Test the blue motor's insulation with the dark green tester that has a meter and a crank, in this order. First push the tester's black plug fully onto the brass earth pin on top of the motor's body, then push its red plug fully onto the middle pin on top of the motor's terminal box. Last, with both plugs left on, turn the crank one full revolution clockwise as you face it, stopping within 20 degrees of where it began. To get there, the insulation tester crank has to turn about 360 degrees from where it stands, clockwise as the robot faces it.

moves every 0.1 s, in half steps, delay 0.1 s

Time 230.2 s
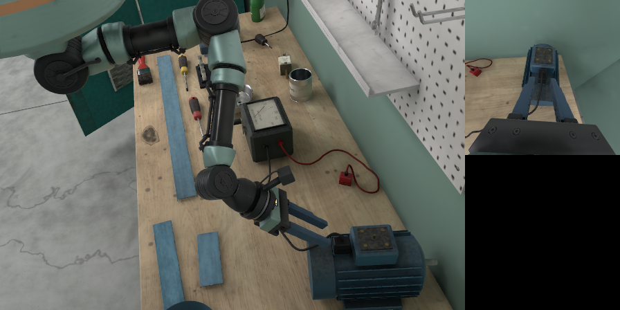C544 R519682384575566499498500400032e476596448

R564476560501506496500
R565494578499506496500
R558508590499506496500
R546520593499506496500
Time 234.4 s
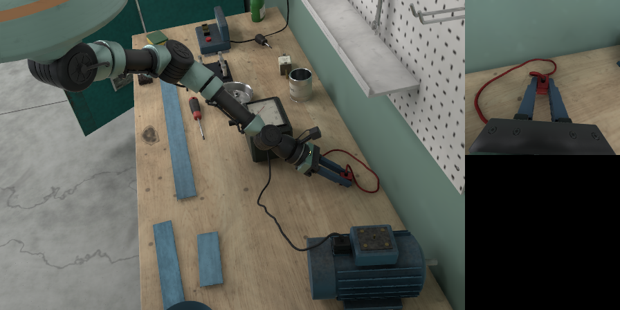C544 R546729456582555484480500402021e441644487

R499458496
R496440482500502500500
R492430463500504500500
R487426448500506500500
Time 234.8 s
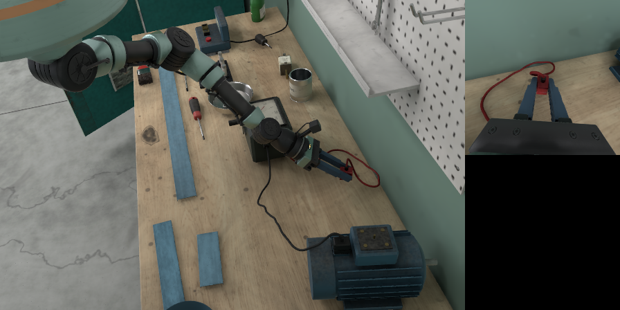C544 R546719454582555483479500402021e445631492

R485428438500506500500
R483432430500506500500
R482436426
R482438424500504500500
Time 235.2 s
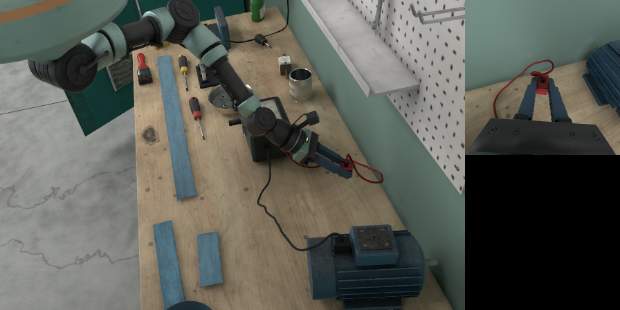C544 R542703439581555480475500403021e451616491

R481440420500506500500
R483442418500506500500
R482446416500506500500
R482450416500506498500
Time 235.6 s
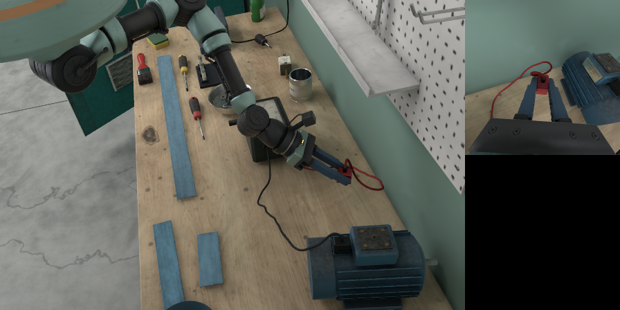C544 R538690422580556477472500404021e458605485

R480452414500506498500
R482458416
R484466422498504500500
R488474431498506500500
